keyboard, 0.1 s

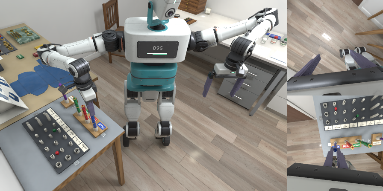R -229 663 540, 1 100 -1, -54 1 84, 15. L 388 589 610, 0 100 0, -100 0 -5, 128. Base. Camera 831, 3 71 70, 100 -4 0

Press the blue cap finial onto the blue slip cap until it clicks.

R> f3 w1 x15
